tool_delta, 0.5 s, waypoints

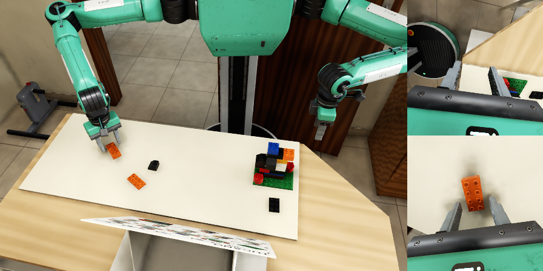R -379 834 747, 0 100 -1, -83 0 -56, 52. L 345 766 719, 0 100 -1, -20 -1 -98, 52. Base. Camera 877, -4 73 68, 100 5 0

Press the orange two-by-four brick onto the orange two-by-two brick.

R501499497500500500448 L500500500500500500500 B500500500
